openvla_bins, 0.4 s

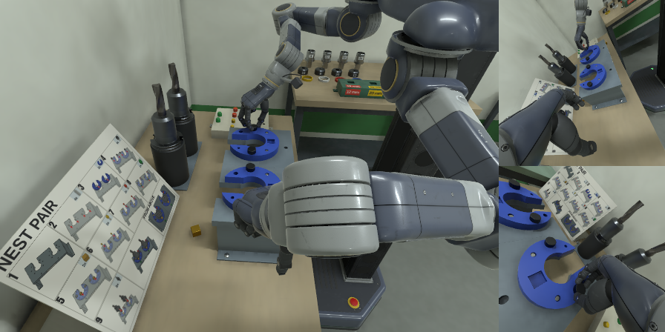R 16 -135 924, -3 77 63, -91 24 -34, 15, tips 13 30 124, 22 59 125, 0 61 125, -10 43 55, -22 42 51. L 34 117 432, -3 77 64, 30 62 -73, 73, tips 14 -3 124, 24 -90 125, 6 -91 125, -10 -40 66, -21 -39 60. Base. Camera 656, 3 -77 -64

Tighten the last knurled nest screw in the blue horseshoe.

128 128 128 128 144 142 4 129 128 128 128 128 128 129 129 129 128 128 128 128 128 128 128 128 128 128 128 128 193 128 128 128 128 128 128 128 128 128 128 128 128 128 128 128 128 128 128
